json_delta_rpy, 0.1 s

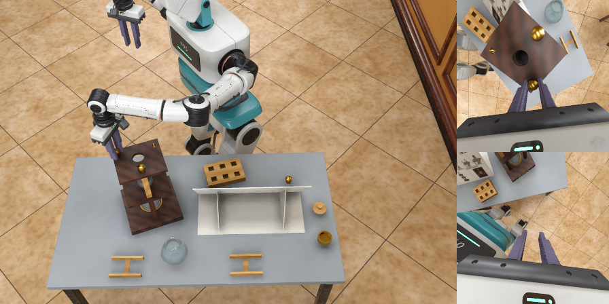R 290 -141 505, 0 0 -100, 56 -83 0, 32. L 555 174 355, 0 0 -100, 85 53 0, 27. Base. Camera 806 1252 1655, -34 -51 -79, -81 58 -2

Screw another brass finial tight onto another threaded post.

{"left": {"rotation": {"roll": 0.0, "pitch": 0.0, "yaw": 0.5}, "grip": 0.00}}
